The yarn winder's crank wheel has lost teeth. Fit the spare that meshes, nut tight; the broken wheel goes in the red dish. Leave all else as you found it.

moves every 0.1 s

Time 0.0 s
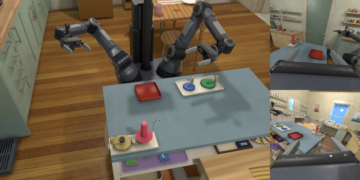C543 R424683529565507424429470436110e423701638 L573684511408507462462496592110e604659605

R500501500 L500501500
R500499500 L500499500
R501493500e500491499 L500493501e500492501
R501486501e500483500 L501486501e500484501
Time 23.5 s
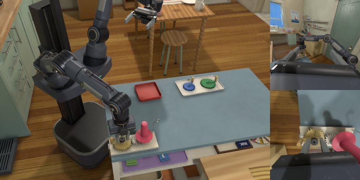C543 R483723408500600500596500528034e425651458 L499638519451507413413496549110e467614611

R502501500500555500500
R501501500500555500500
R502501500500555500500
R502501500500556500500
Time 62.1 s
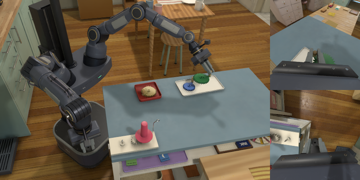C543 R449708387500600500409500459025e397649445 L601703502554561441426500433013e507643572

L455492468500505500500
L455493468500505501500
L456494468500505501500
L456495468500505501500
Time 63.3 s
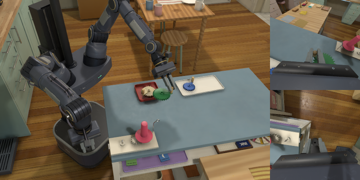C543 R449708387500600500409500459025e398649445 L544696462539561431413500451013e479626557

L457502466500505500500
L457502464500506500500
L458504464500506500500e473504476
L458505463500505501500e472507475
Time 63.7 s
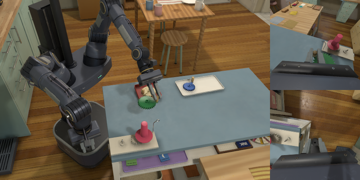C543 R449708387500600500409500459025e398648445 L522697445533561428409500459013e469627548

L459506463500505501500e468510473
L460506463499505500500e466513471
L461507461499505500500e468517470
L464510459500505500500e472521470
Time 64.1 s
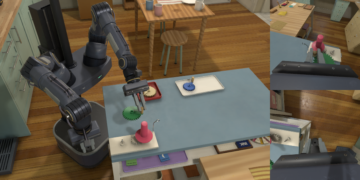C543 R449708387500600500409500459025e398649445 L506699431528561426406500465013e458632537

L469513457500506500500e477528467
L474515455500505500500e481535467
L486517457499504500500e490541468
L497517463499503500500
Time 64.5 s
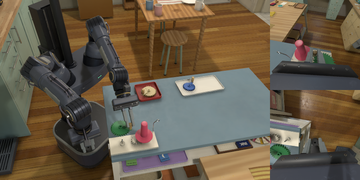C543 R449708387500600500409500459025e398648445 L493704412522561424404500472013e452646524

L506513476
L509509487
L508505494
L506504498
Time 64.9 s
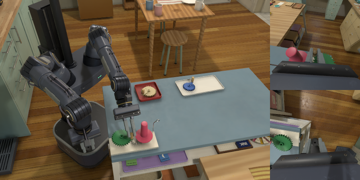C543 R449708387500600500409500459025e398648445 L494709402521561423404500473013e455656519

L504502500
hold
hold
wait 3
L502500501
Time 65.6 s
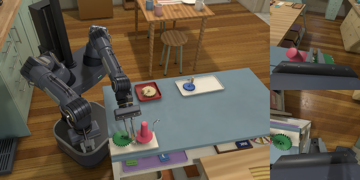C543 R449708387500600500409500459025e398648445 L495709402521560423404500473013e455657518

hold
hold
hold
L501505501501501502500
L501508502501501503500
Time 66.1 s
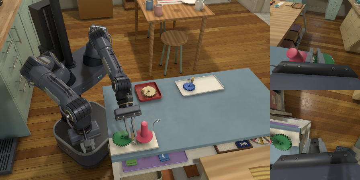C543 R449708387500600500409500459025e398648445 L495709402520561423403499474013e456657518

L502511502501501503500
L502510501501501503500
L503510500501500504500
L503509500501500504500
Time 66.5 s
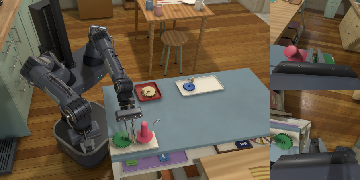C543 R449708387500600500409500459025e398648445 L495712402517563424403496475013e458659518

L503508501
L501506501
L501504502
L501503502
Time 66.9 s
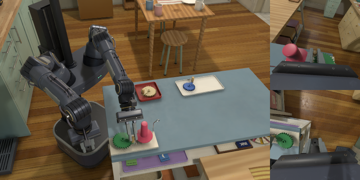C543 R449708387500600500409500459025e398648445 L495715402515564424403493475013e459660518

L501503501
L500503500
L500503501
L500503502
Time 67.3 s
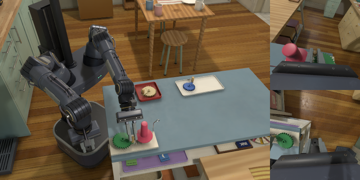C543 R449708387500600500409500459025e398648445 L495715402515564425404493475013e459661518

L500501502500500499500
L500500501500500498500
L500500501499500497500
L501501501499500497500
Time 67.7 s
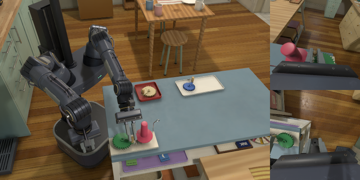C543 R449708387500600500409500459025e398648445 L495715402518563424403497474013e457660518

hold
hold
hold
L501502501500500499500
L501504501499500498500
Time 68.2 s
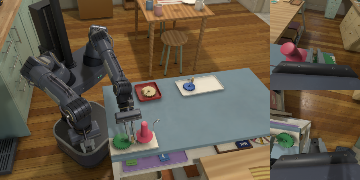C543 R449708387500600500409500459025e398648445 L495715402519562424403498474013e457659518

L501506501
L501506501
L501506501
L502505501
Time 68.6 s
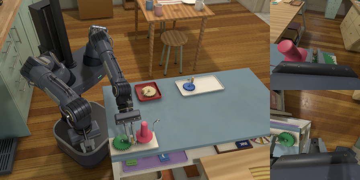C543 R449708387500600500409500459025e398648445 L494717402520561423403500474013e456660518

L502504501
hold
hold
L501502501500500500511
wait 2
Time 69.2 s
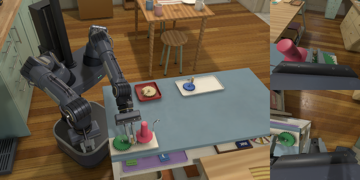C543 R449708387500600500409500459025e398648445 L494718402520561423403500474013e457660518

hold
hold
hold
L500491505
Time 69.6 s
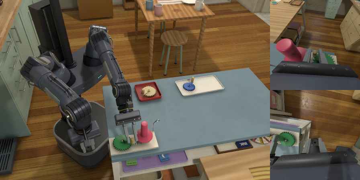C543 R449708387500600500409500459025e398648445 L494718402520561423403500474024e456660517

R503501501 L499480511500500500511
R512500508500497500500 L496472517
R523499515500494500500 L494470523500499500500
R534499521500491501500 L495470531500497500500
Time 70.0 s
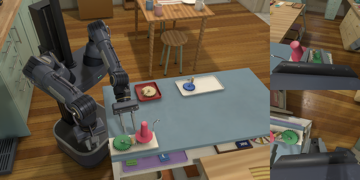C543 R455708391500600500411500453025e400648446 L492705410521560423404500473035e454648523

R540501525500489501500 L501473538501496500500e478463524
R542504526500489500500 L509479541501497501500e485467526
R542506526500489500500 L516483543500497501500e493469528
R540511525500489500500 L522488544500497500500e501472529
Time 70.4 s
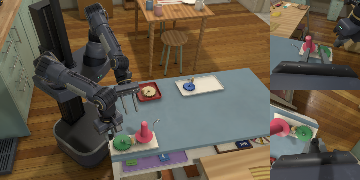C543 R472709402499600500420499439025e410650449 L495696428525560424405499469035e451631536

R536517522500490500500 L524491542501497500500e506478527
R526520515500493499500 L525494537501497500500
R517521509500496500500 L524497531
R509516504 L519499523
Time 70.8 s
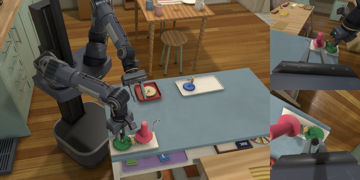C543 R482717408499600500426499432025e417655450 L505692443527561425406500466035e457623548

R504510502 L514500516500499500500
R501505500 L508501508
hold
L502502500501500501500
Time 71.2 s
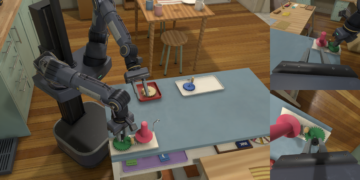C543 R482719408500600500426500432025e418655450 L507692445528561426406500465035e460622551

hold
hold
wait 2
L501502500
L501503500
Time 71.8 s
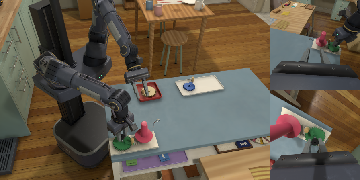C543 R482719408500600500426500432025e418655450 L507692445527561426406500465035e459622551

hold
hold
hold
R503503499
R504504498
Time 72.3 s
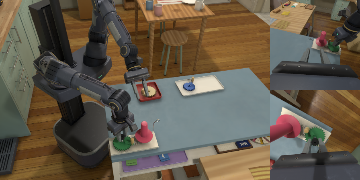C543 R482719408500600500426500432025e418656450 L507692445527561426406500465035e459622551

R503506498
R502506498
R501507499
R502507500
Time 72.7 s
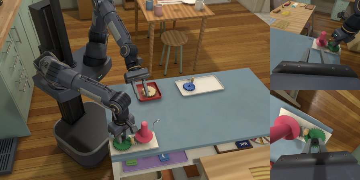C543 R482722408500600500426500432025e418657449 L507692445527561426406500465035e459622551

hold
hold
hold
R502502499500522500500
R501502499500544500500
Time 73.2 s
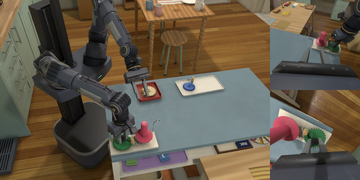C543 R482722408500600500419500442025e419657449 L507692445527561426406500465035e459622551

R500502499500554500500e493496498
R500502499500555500500
R500502500500554499500
R500502500500555499500
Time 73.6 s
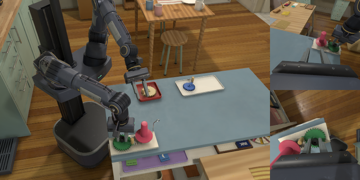C543 R482722408499600500400499507025e419655450 L507692445527561426406500465035e459622551

R500502500500554500500
R500502501500555500500
R500502501500555499500
R500502501500554500500
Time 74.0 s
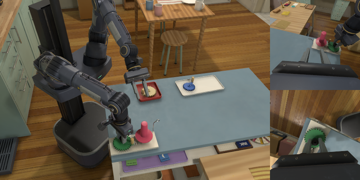C543 R482722408500600500444500583025e419653452 L507692445527561426406500465035e459622551

R500502502500554500500
R500502502500555500500
R501502502501555500500
R501502502501554500500
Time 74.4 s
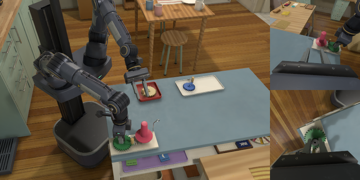C543 R482722408500600500512500599025e421651454 L507692445527561426406500465035e459622551

R501502502501554500500
R501502503501554500500
R502502502501554500500
R502502502501554500500
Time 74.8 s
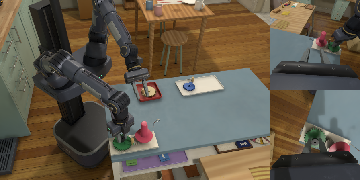C543 R482722409500600499585501553025e423649457 L507692445527561426406500465035e459622551

R503502502501556500500
R503502502501554499500
R503502502501555499500e499497501
R503502501501555499500
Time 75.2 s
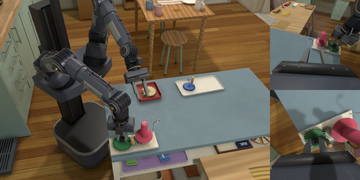C543 R482722409500600499599500485025e426649459 L507692445527561426406500465035e459622551

R503502501501555499500
R503502500501555499500
R503502500501554499500
R503502500500555500500
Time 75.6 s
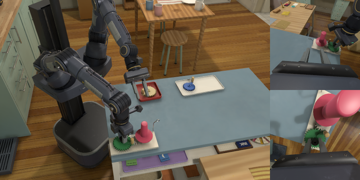C543 R483722408500600500557500418025e428649461 L507692445527561426406500465035e459622551

R503502499500554500500
R502502499500554500500
R502502499500554500500
R502502499500551500510
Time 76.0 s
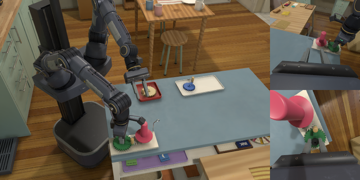C543 R483722408500600500480500402025e431650464 L507692445527561426406500465035e459622551

R502502499500531500500
R502502500500512500500
hold
hold
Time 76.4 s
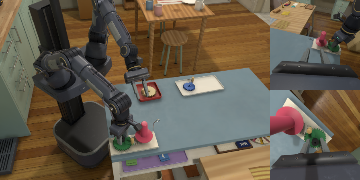C543 R483722408500600500445500416035e432650464 L507692445527561426406500465035e459622551

hold
hold
hold
R502501500500478500500
R501501500500455500500
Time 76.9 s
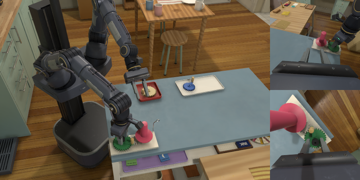C543 R483722408500600500465500407035e431650464 L507692445527561426406500465035e459622551

R501501499500445500500
R502500500500445500500
R502500500500445500500
R501501500500445500500
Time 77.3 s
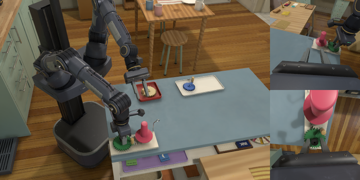C543 R483722408500600500534500406035e429650462 L507692445527561426406500465035e459622551

R501501500500445501500
R501501500499444501500
R501502500500444500500e488499490
R501501500500445500500
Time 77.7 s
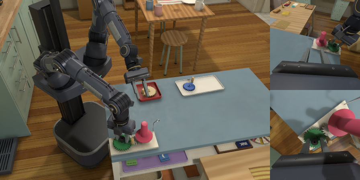C543 R482722408500600500596500470035e426650459 L507692445527561426406500465035e459622551

R501501500500446500500
R502501501500444500500
R502501500500445501500
R501501499499446501500
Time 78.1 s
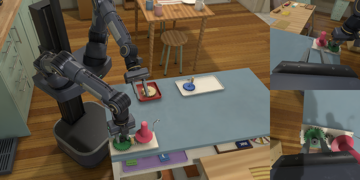C543 R482722408500600500591500541035e424651457 L507692445527561426406500465035e459622551

R501501500500445500500
R501501500500445500500
R501501500500444500500
R502501500500444500500
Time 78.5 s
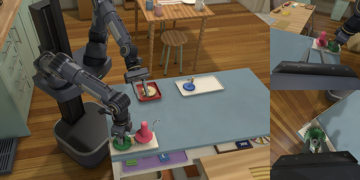C543 R482722408500600500523500597035e422652455 L507692445527561426406500465035e459622551

R502501500499446500500
R502501500499445500500
R501501500500445501500
R501501500500445501500
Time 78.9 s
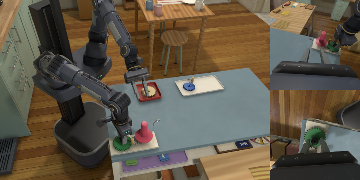C543 R482722408500600500445500584035e421653453 L507692445527561426406500465035e459622551

R501502500500444500500
R501501500500449500500
R502501500499468500500e491502493
R502501500499488500500
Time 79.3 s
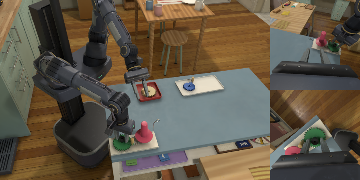C543 R482722408500600500408500539035e419654451 L507692445527561426406500465035e459622551

hold
R502501500500500500465
hold
hold
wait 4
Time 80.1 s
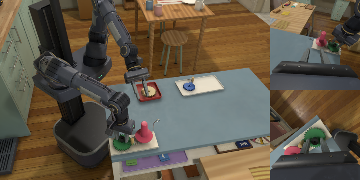C543 R482722408500600500408500538035e419654451 L507692445527561426406500465035e459622551

hold
hold
hold
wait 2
R501501500500523500500
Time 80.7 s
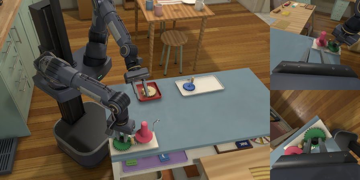C543 R482722408500600500408500538024e419654451 L507692445527561426406500465035e459622551

R501501500501546500500
R501501500501555500500
R501501500501555500500
R501501500501555500500
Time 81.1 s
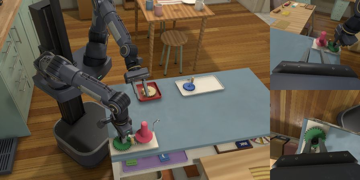C543 R482722408500600500457500590024e420653453 L507692445527561426406500465035e459622551

R501501501501555500500
R501501501501555500500
R501501501501555500500
R501501501501556500500
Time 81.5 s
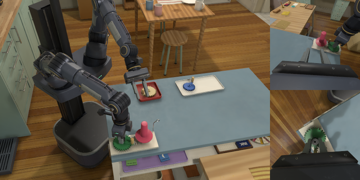C543 R482722408500600499536500593024e422651455 L507692445527561426406500465035e459622551

R501501501501556500500
R501501501501554500500
R501501501501554500500
R501501501501555500500
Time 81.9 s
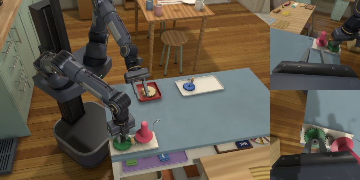C543 R482722408499600499593501537024e424650457 L507692445527561426406500465035e459622551

R501501501501555499500
R501501501501556499500
R501501501501555499500
R502501501500555500500
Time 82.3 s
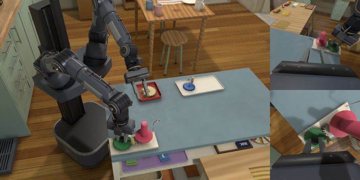C543 R482722408500600500591500458024e426650460 L507692445527561426406500465035e459622551

R502501501500555500500e498496501
R502501501500555499500
R502501501500555499500
R502501501500556500500
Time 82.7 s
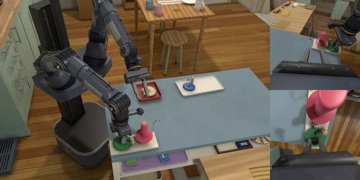C543 R482722408500600500541500409024e428649461 L507692445527561426406500465035e459622551

R502501501500555500500
R502501501500554499500
R502501501500551500510
R502501500500532500500
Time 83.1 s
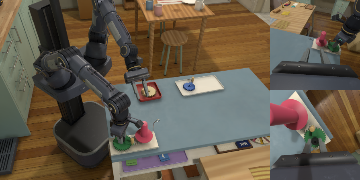C543 R482722408500600500462500407024e431649464 L507692445527561426406500465035e459622551

hold
hold
R501501500500500500500
hold
